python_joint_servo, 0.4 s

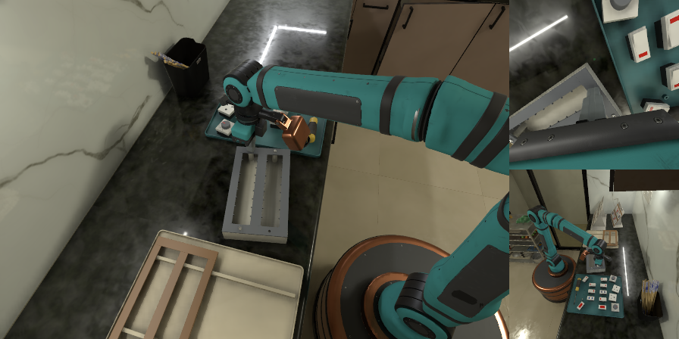R joints 35 4 104 0 72 168, 572 -354 65, -1 0 -100, -39 -92 0, 0. Base. Camera 513 157 692, 6 -57 -82, -100 -6 -3
arm.servo_j([0.605, 0.069, 1.814, -0.003, 1.263, 2.936])
arm.gripper.move(0.000)
base.move(0.000, 0.000, 0.000)

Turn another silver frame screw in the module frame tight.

arm.servo_j([0.607, 0.063, 1.799, -0.001, 1.275, 2.934])
arm.gripper.move(0.022)
